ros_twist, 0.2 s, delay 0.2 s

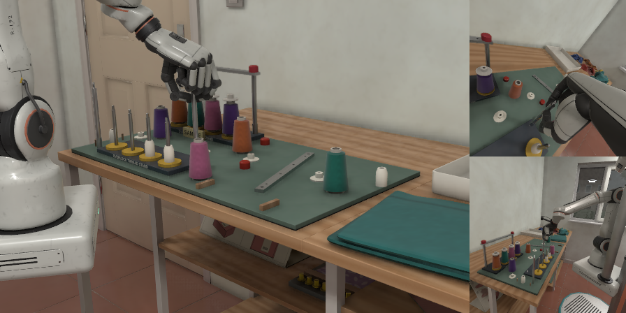R 422 316 168, 8 11 -99, 93 -36 3, 0, tips 26 52 155, 26 79 156, 9 64 89, -15 61 79, -31 60 72. Base. Camera 281 -1173 466, 15 95 -28, 99 -17 -3

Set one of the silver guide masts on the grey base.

twist: {linear: {x: 0.001, y: 0.002, z: -0.015}, angular: {x: 0.00, y: 0.00, z: 0.00}}
gripper: {position: 0.000}
thumb: {thumb_x: 0.000, thumb_y: 0.000, thumb_z: 0.000}
index: {index_x: 0.000, index_y: 0.000, index_z: 0.000}
middle: {middle_x: 0.000, middle_y: 0.000, middle_z: 0.000}
ring: {ring_x: 0.000, ring_y: 0.000, ring_z: 0.000}
little: {little_x: 0.000, little_y: 0.000, little_z: 0.000}
cmd_vel: {linear: {x: 0.000, y: 0.000}, angular: {z: 0.00}}
